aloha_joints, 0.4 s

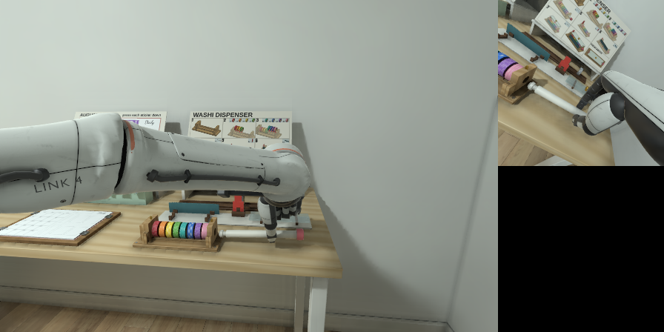R joints 36 2 103 34 50 -81, 618 -239 824, 24 1 -97, 97 8 24, 4, tips 22 48 176, 23 83 178, 9 64 89, -14 61 79, -31 59 72. Torso joints 171. Base. Camera -17 -298 1169, 95 18 -25, 18 -98 -1
[0.636, 0.035, 1.793, 0.596, 0.874, -1.407, 0.03, 0.022, 0.048, 0.176, 0.023, 0.083, 0.178, 0.009, 0.064, 0.089, -0.014, 0.061, 0.079, -0.031, 0.059, 0.072, 0.171, 0.000, 0.000, 0.000]

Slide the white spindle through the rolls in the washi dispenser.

[0.610, 0.010, 1.828, 0.603, 0.844, -1.349, 0.00, 0.024, 0.063, 0.171, 0.025, 0.069, 0.173, 0.009, 0.064, 0.089, -0.014, 0.061, 0.079, -0.030, 0.059, 0.073, 0.171, 0.000, 0.000, 0.000]
